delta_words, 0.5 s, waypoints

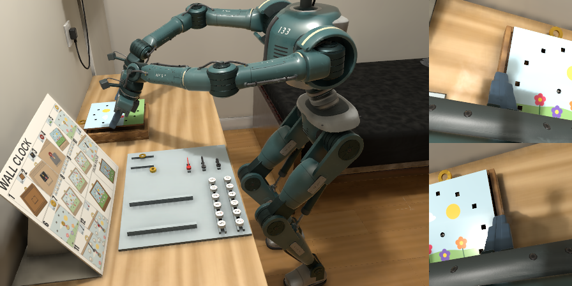R -387 619 1374, -51 86 -10, -14 3 99, 0. L -358 620 1157, -52 85 -4, -11 -2 99, 0. Base. Camera 690, -1 52 85, 100 3 0

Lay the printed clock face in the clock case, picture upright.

R right 2 down 3 near 5 tipnear 1 open 1 L down 3 away 6 tipaway 1 tipleft 1 B500500500
